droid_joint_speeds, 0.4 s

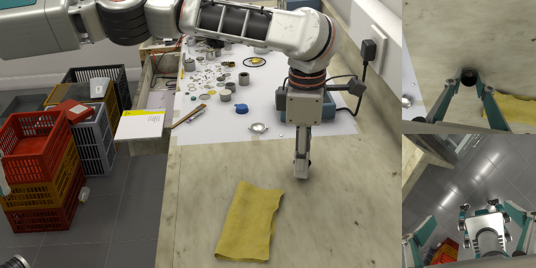R joints 127 3 -93 89 -101 107 -129, 492 58 195, 0 0 -100, 0 -100 0, 144. L joints 107 40 -108 30 137 -101 41, 720 597 29, 0 0 -100, 36 -93 0, 32. Torso joints 178. Camera 1000 -33 559, -54 64 -55, 80 60 -8

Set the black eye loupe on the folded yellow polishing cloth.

[-0.01, 0.00, 0.00, 0.00, 0.00, 0.00, 0.00, 0.00, 0.27, 0.10, -0.20, 0.47, 0.10, -0.04, 0.35, 0.80, 0.002]
